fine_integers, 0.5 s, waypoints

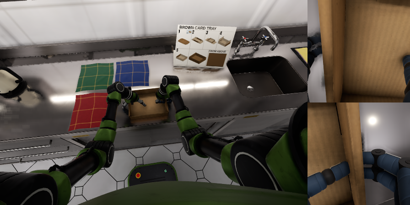R 553 -171 16, -1 -31 -95, -1 -95 31, 3, tips 0 -18 126, 12 2 129, -12 2 130. L 557 62 15, 1 0 -100, 0 -100 0, 126, tips 0 76 146, 12 -74 147, -12 -74 146. Base. Camera 96 -8 873, 48 -7 -87, -15 -99 0
55308,-17106,1577,28295,-174,-48,310,0,-1816,12581,1151,221,12940,-1152,188,12967,55660,6176,1546,31388,-39,189,12610,0,7562,14568,1152,-7430,14655,-1151,-7390,14643,0,0,0

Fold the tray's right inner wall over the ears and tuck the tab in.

55375,-17346,1320,27587,-166,-77,0,0,-589,11952,1152,-905,12227,-1151,-942,12250,55443,6150,808,31634,67,-49,12610,0,7298,14687,1152,-7350,14666,-1151,-7376,14664,1,1,0
